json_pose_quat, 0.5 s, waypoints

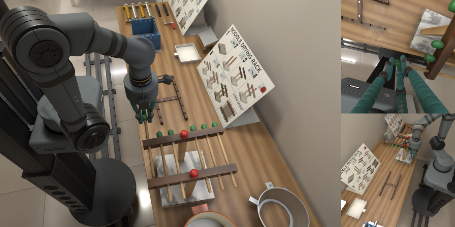R 325 -6 227, 0 -1 -100, 91 -42 0, 23. Base. Camera 358 -462 900, 7 57 -82, 100 -8 3
{"arm": {"position": [0.325, -0.006, 0.227], "rotation": [0.003, 0.842, 0.539, -0.002], "gripper": 0.023}, "base": [0.000, 0.000, 0.000]}

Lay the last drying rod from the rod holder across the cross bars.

{"arm": {"position": [0.324, -0.019, 0.226], "rotation": [0.009, 0.844, 0.536, -0.008], "gripper": 0.000}}
